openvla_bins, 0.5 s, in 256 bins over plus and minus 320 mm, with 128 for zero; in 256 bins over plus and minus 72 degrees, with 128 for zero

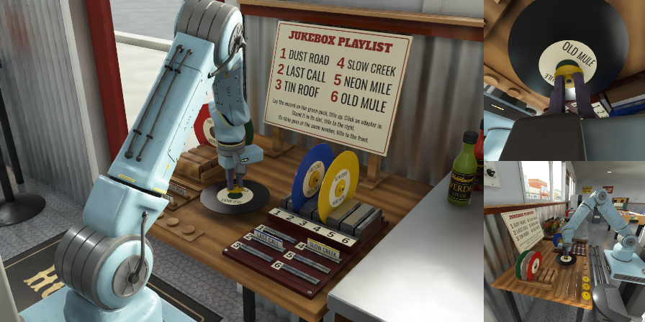R -23 58 1212, 3 90 44, 89 -22 40, 13. Base. Camera 647, -3 -90 -44

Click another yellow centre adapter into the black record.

128 134 131 128 128 128 22 128 128 128
